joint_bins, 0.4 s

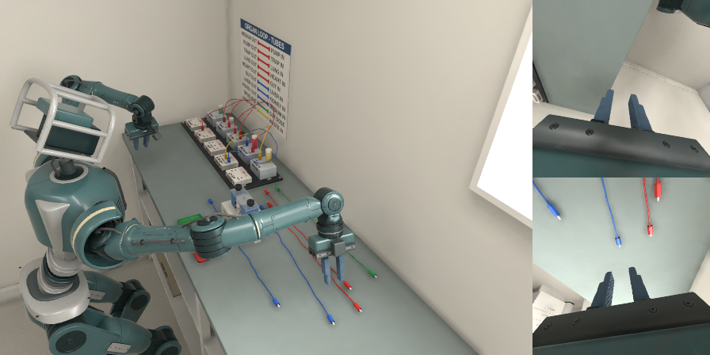R joints 123 54 -128 45 -91 97 -91, 482 -634 154, -11 -35 -93, 96 -27 -1, 28. L joints 142 50 -118 122 -67 107 -28, 341 279 175, -1 40 -92, -100 -1 0, 28. Torso joints 288. Base. Camera -134 -1138 973, 51 66 -55, 80 -60 2

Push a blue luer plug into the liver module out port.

102 144 140 152 120 107 149 64 128 128 128 128 128 128 128 64 128 128 128 128
